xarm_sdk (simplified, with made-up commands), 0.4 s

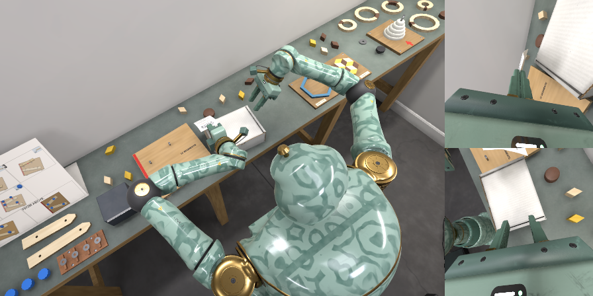R 554 -181 1048, 13 51 -85, 97 -25 -1, 41. L 555 26 1054, 93 -10 -36, -36 4 -93, 0. Base. Camera 46 225 1829, 46 -21 -87, -55 -83 -9
right.set_servo_cartesian([553.5, -180.8, 1047.9, -179.6, -31.8, 75.4])
right.set_gripper_position(315)
left.set_servo_cartesian([555.0, 26.3, 1054.4, -111.0, 0.2, -96.0])
left.set_gripper_position(0)
base.move(0.0, 0.0, 0.0)

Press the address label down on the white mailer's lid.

right.set_servo_cartesian([553.7, -180.8, 1047.9, -179.6, -31.8, 75.4])
left.set_servo_cartesian([528.4, -59.2, 1049.5, -110.5, -0.1, -97.0])
base.move(0.0, -0.1, 0.0)
